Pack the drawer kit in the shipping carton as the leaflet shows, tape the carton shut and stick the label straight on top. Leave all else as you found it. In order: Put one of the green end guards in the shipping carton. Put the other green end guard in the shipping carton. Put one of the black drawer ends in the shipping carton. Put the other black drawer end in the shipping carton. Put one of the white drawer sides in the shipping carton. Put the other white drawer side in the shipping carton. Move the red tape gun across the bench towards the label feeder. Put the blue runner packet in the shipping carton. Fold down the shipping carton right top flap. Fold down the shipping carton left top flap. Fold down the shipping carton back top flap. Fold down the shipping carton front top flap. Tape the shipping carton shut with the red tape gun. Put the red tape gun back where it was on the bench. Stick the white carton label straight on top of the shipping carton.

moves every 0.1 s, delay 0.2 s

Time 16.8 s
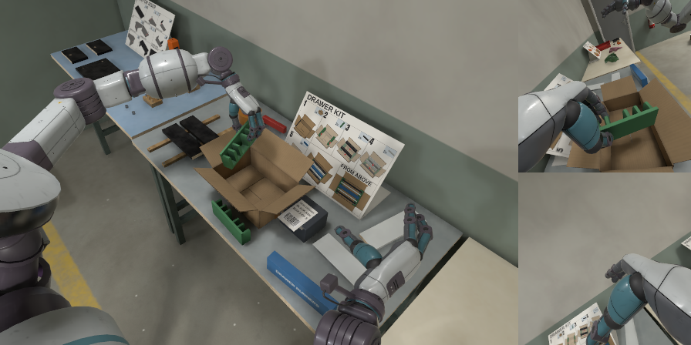C545 R557646360499524597594468509119t521486652i530630654m506630655e502716222 L488695490496598482420507559028t521466653i530418654m506417654e367653479

L507521498501511505500e528502495
L503526500e514505497
L500521501501502501500
L499511501
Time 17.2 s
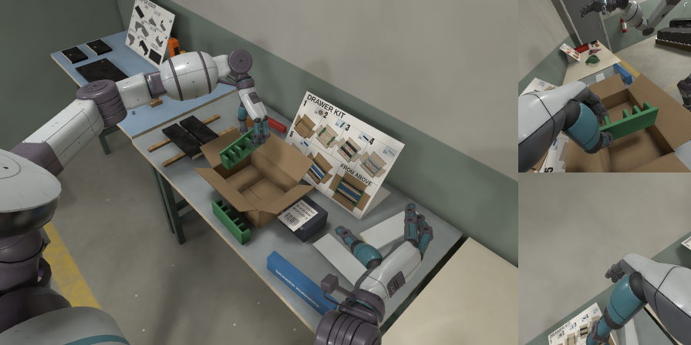C545 R557646360499524597594468509119t521486652i530630654m506630655e502716222 L492701489485598485434501575028t521466653i530418654m506417654e382653477

hold
hold
hold
L499506499498500500500
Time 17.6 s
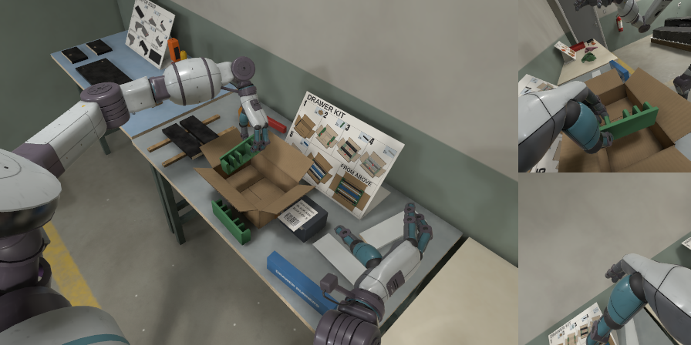C545 R557646361499524597594468509119t521486652i530630654m506630655e502716222 L491706490484598486435500576028t521466653i530418654m506417654e384655477

L498513498497500500500
L498519498497500500500
L499518499
L497515497
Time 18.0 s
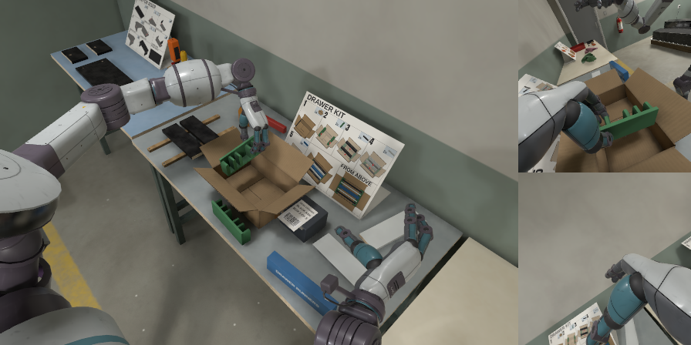C545 R557646360499524597594468509119t521486652i530630654m506630655e502717222 L491708489484598484435502576028t521466653i530418654m506417654e384657477

L495510496
L496506497499500501500
L499503499498500502500
L502502501498500503500
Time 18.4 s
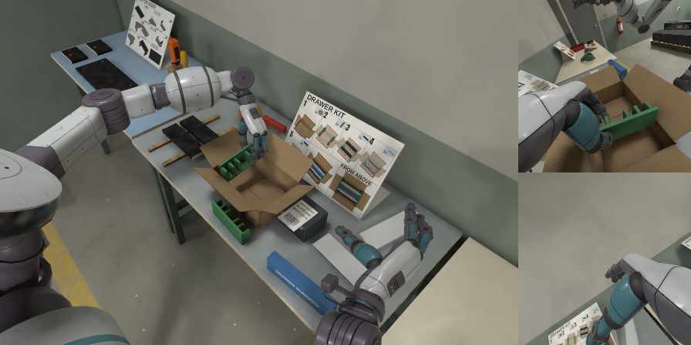C545 R557646360499524597594468509119t521486652i530630654m506630655e502716222 L490714488485597483435503576028t521466653i530418654m506417654e382660476

L502502501498500503500
L501502501498500502500
L501502501498500502500
L501502501498500502500
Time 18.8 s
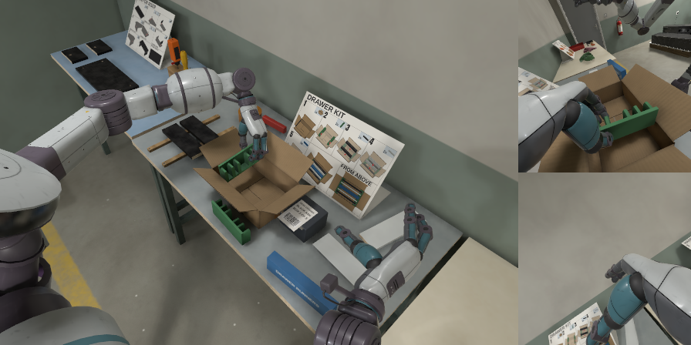C545 R557646360499524597594468509119t521486652i530630654m506630655e502717222 L490716488481596481435503576028t521466653i530418654m506417654e385660476

L502502501498500503500
L502503501498500503500
L502504501
L502511502499500502500e510501497
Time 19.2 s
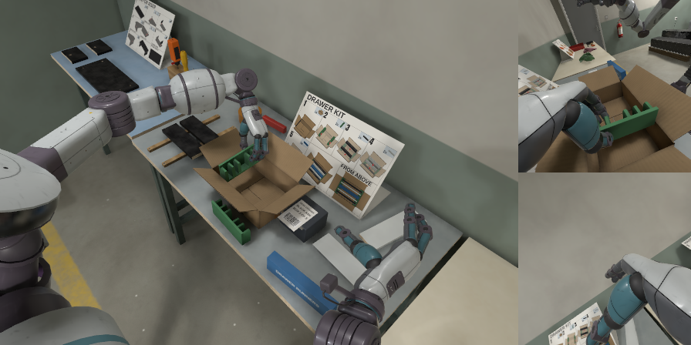C545 R557646360499524597594468509119t521486652i530630654m506630655e502717222 L490716488479595478435503576028t521466653i530418654m506417654e388661475

L501519502499500502500e511504496
L501527502t503476493i500516495m500510496e510510495
L501533501e508515495
L501535501e507515495
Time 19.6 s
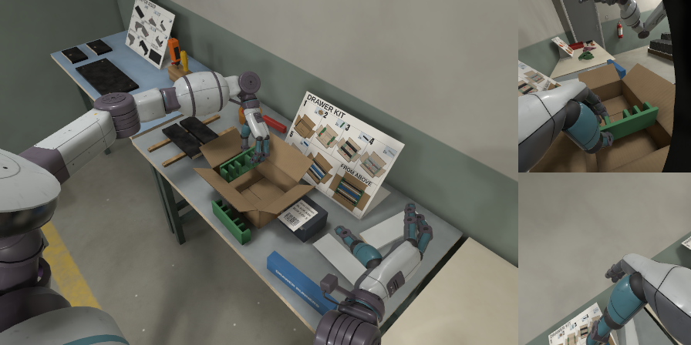C545 R557646360499524597594468509119t521486652i530630654m506630655e501716222 L491719489476594476435503576028t521466653i530418654m506417654e392662474

L500533500e506514496
L500525500e505511497
L500518500e504508497
L500508500
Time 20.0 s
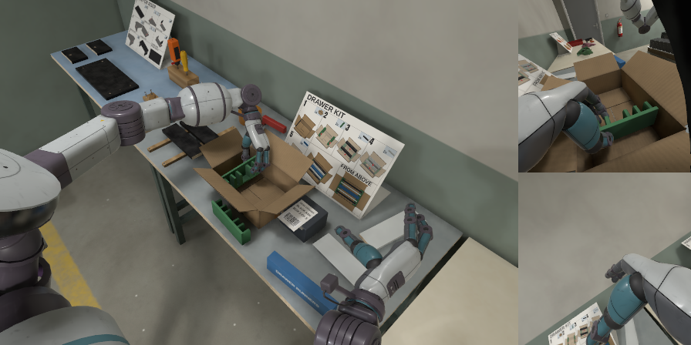C545 R557646361499524597594468509119t521486652i530630654m506630655e501716222 L491734489475594476435503576028t521466653i530418654m506418654e395668471

hold
L500500500
hold
hold
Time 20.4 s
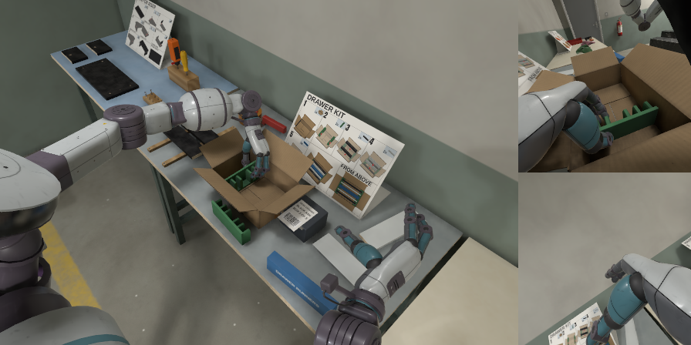C545 R557646360499524597594468509119t521486652i530630654m506630655e501716222 L491739489475594476435503576028t521466653i530418654m506418654e396670471

Lt501487497i500508498m500505499
Lt499500500i500501500m500501500
Lt500501500i500499500m500499500
hold
Lt500500499i500499500m500499500
Li500499500m500499500
Lt500504500i500495500m500495500
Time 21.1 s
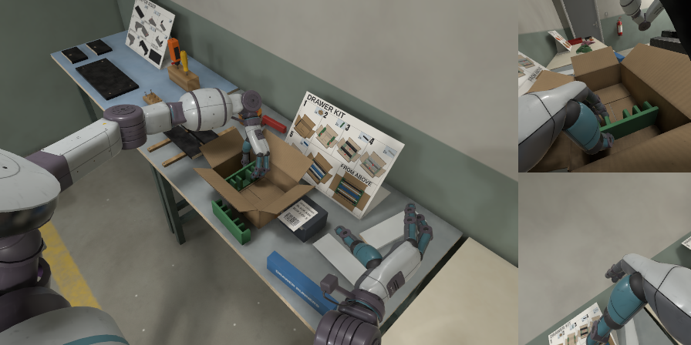C545 R557646360499524597594468509119t521486652i530630654m506630655e501716222 L491738489476594476435503576033t521469653i530416654m506416654e396670471

Lt500507500i500492500m500492500
Li500494500m500494500
Lt500503500i500498500
hold
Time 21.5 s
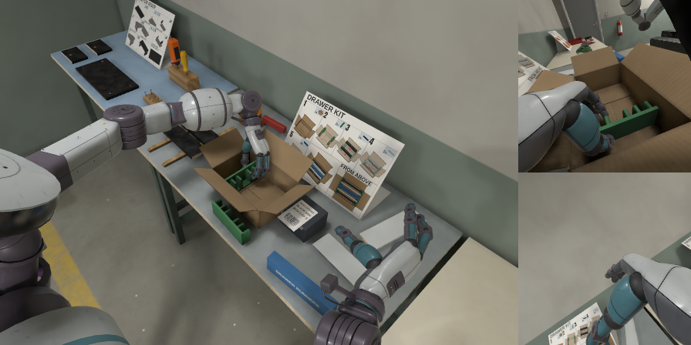C545 R557646360499524597594468509119t521486652i530630654m506630655e501716222 L491739489476594476435503576041t521473653i530411654m506411654e396670471

hold
L500493500
L500480500
L500471500501498500500
L500470499503493499500
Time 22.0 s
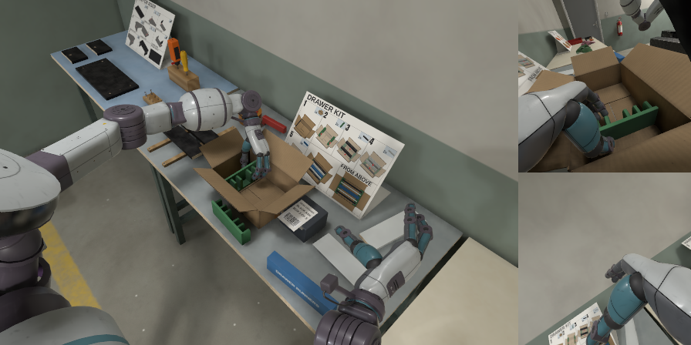C545 R557646360499524597594468509119t521486652i530630654m506630655e501716222 L491738489475594476435503576047t521476653i530409655m506408654e396670471

L499477498505488498500e466487512
L498484498506485498500e458488511
L498491496507483497500
L499497492508482497500
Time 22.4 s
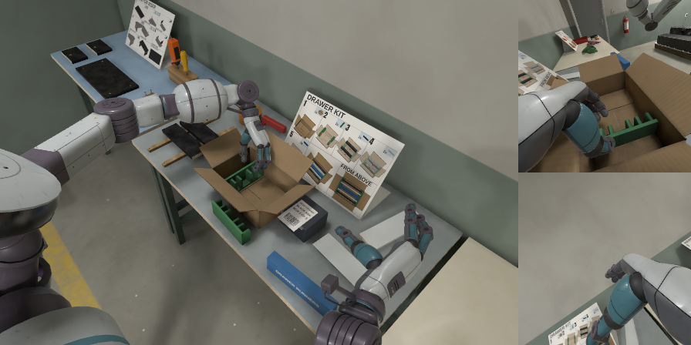C545 R557646360499524597594468509119t521486652i530630654m506630655e501716222 L492727489478595478429500570047t521476653i530409655m506408654e388665474

L500500489508481497500
L500502487508481497500
L500503487508481497500
L500503487509482496500e470490503
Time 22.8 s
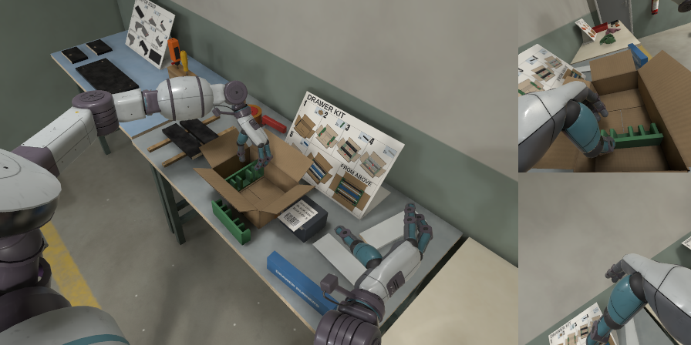C545 R557646360499524597594468509119t521486652i530630654m506630655e502716222 L491725487485598484414495551047t521476653i530409655m506408654e372662478

L501503487509482496500
L501504486508482497500
L501504486508481497500
L501504486508482497500
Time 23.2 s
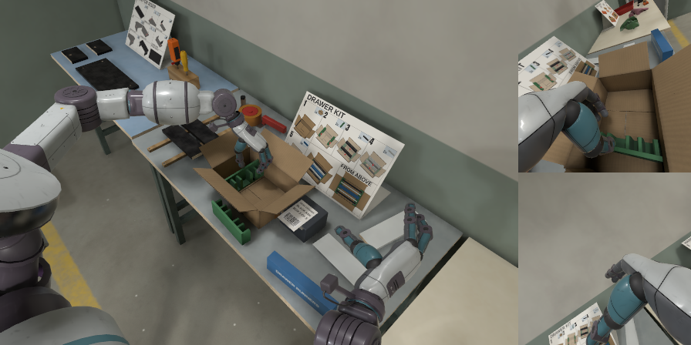C545 R557646360499524597594468509119t521486652i530630654m506630655e502716222 L492726482492599493404494527047t521476653i530409655m506408654e360658479

L500503487509482497500
L501504486509482498500
L501507487509482498500
L501513489509482498500e504507499
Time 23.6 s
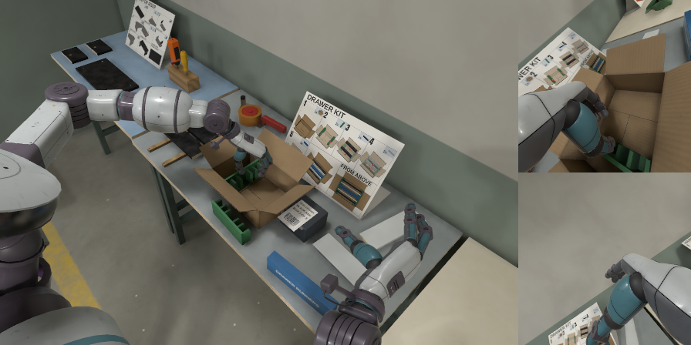C545 R557646360499524597594468509119t521486652i530630654m506630655e502716222 L492728477495600503400495500047t521476653i530409655m506408654e355656479

L501522492509482498500e507512499
L501530495509482498500e511518498
L500535497508483498500e512523497
L499531500508486498500
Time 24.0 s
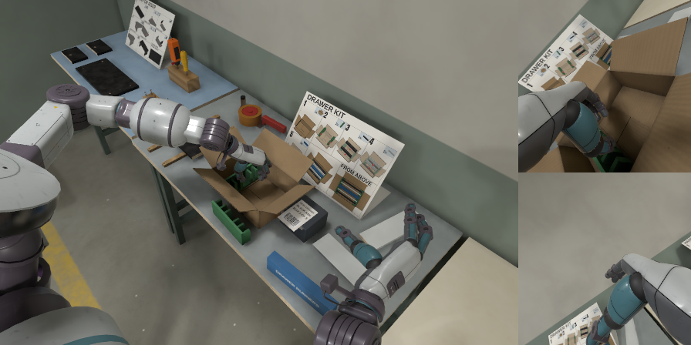C545 R557646360499524597594468509119t521486652i530630654m506630655e502716222 L493732473496599514403500475047t521476653i530409655m506408654e356658479

L495523505506490499500
L490513511
L486504516501498500500
L484502517
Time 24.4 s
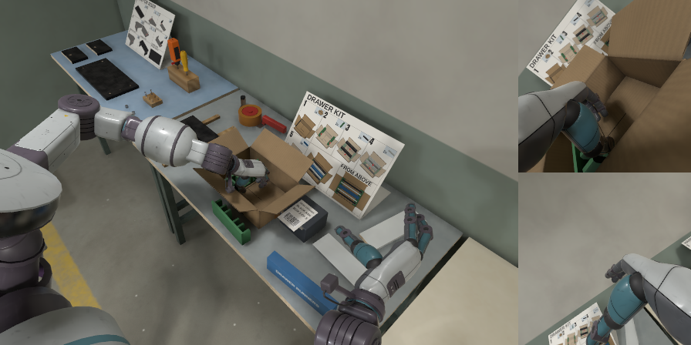C545 R557646360499524597594468509119t521486652i530630654m506630655e502717222 L492744474496597522410506456047t521476653i530409655m506408654e359666478

L484501516
L485500517e485493500
L486500516
L485500517
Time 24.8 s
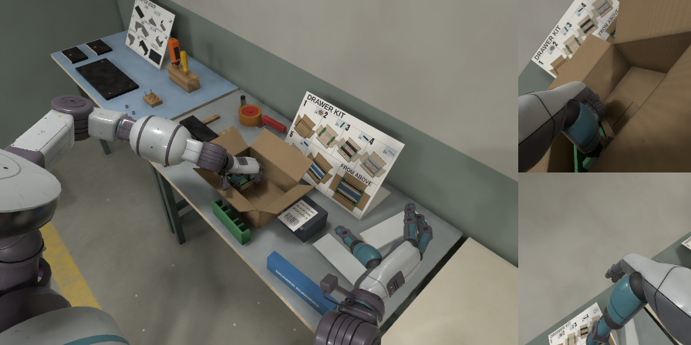C545 R557646360499524597594468509119t521486652i530630654m506630655e502716222 L486745480495597523411506455047t521476653i530409655m506408654e353666478

L484501517
L483499520
L483499520
L482501520
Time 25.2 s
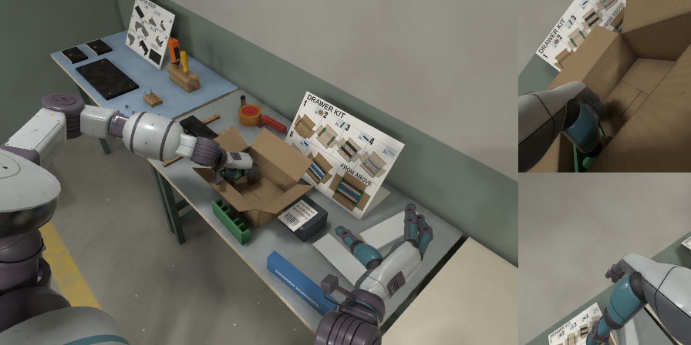C545 R557646360499524597594468509119t521486652i530630654m506630655e501716222 L481745486495597523411506455047t522476653i530409655m506408654e347664477

L482500520e484493499
L482500520t500500501e485492499
L483500520m500501500
L483500519
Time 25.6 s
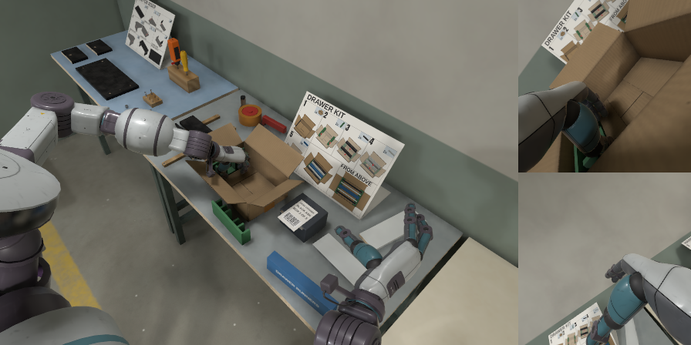C545 R557646360499524597594468509119t521486652i530630654m506630655e501716222 L474745495495597523411506455047t522476653i530409655m506408654e340662477

L486500515
L493500507
hold
Lt499500499
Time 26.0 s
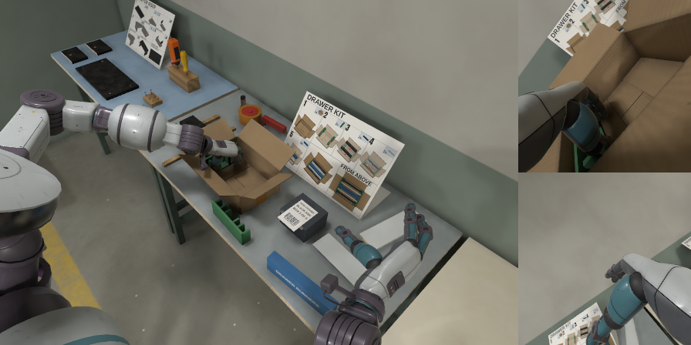C545 R557646360499524597594468509119t521486652i530630654m506630655e502716222 L467745502495597523411506455046t522476654i530409655m506409654e334660476

hold
hold
R499500501
R498499502502499502500
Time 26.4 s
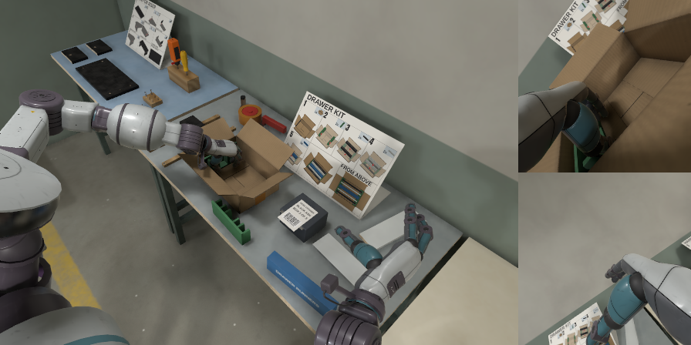C545 R557646360499524597594468509119t521486652i530630654m506630655e502716222 L467745503495597523411506455046t521475653i530409655m506409654e334660476

R496498504504497505500e501500501
R495497507506495508500e502498500
R493496509507494510500e503498501
R491495511509493513500e503499503
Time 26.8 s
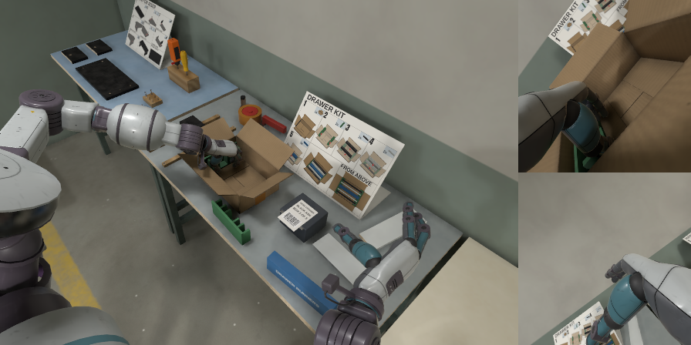C545 R556645362495521598595471511119t521486652i530630654m506630655e502717223 L467745503495597523411506455046t521475653i530409655m506409654e334660476

R488493512511491516500e503500504
R487491513513489519500e504499505
R486489514515488522500e505500506
R486487514516487525500e506499506
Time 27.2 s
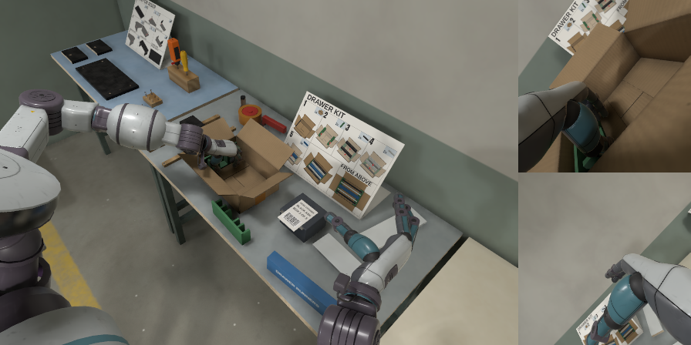C545 R551642366482505598598488519119t521486652i530630654m506630655e503716224 L467745503495597523411506455046t521475653i530409655m506409654e334660476

R484484515517485528500e507499507
R482481514518483531500e508498509
R481479514519481534500e508498510
R481476513520479537500e509498511
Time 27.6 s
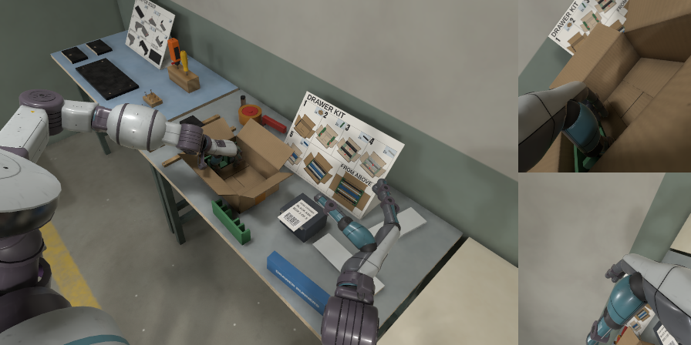C545 R544635372467474591591516538119t521486652i530630654m506630655e505716227 L467745503495597523411506455046t521475653i530409655m506409654e334660476

R481473513521477539500e511496513
R481473513521475542500e512496515
R481473512520473544500e513495517
R483474512519471546500e514494518
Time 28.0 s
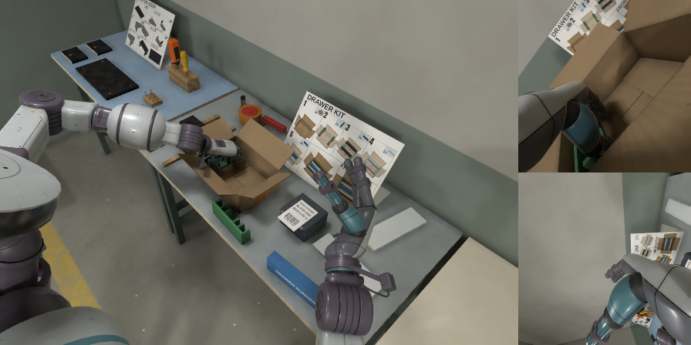C545 R537623376468433566559541570119t521486652i530630654m506630654e509715232 L467745503495597523411506455046t521475653i530409655m506409654e334660476

R485477513518469548500e516493519
R489481515516469550500
R493489518514468552500e515492522
R495496521513468553500e513494524
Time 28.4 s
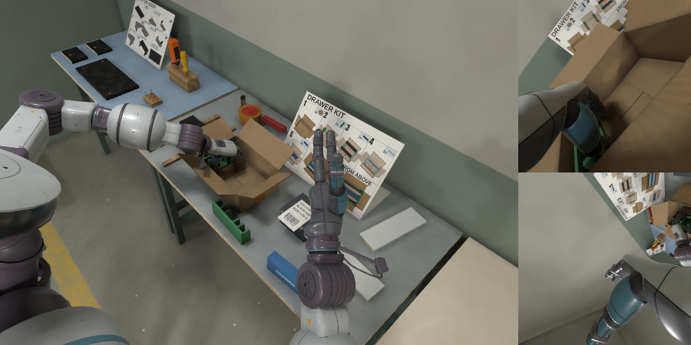C545 R532612380501407536497536593119t521486652i530630654m506630654e515713239 L467745503495597523411506455046t521475653i530409655m506409654e334660476

R496504525511468554500e513493524
R497512528508469554500e516488521
R497521531506471554500e516486519
R495530534504473555500e516485519
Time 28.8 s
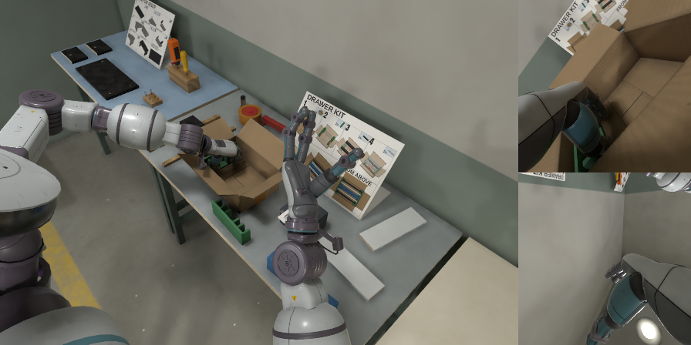C545 R533612389554422532443495582119t521486652i530630654m506630654e521710248 L467745503495597523411506455046t521475653i530409655m506409654e334660476

R492536535502475555500e515483519
R487543535500478554500e515483518
R483548532498482552500e514482517
R480552529497485551500e514481516
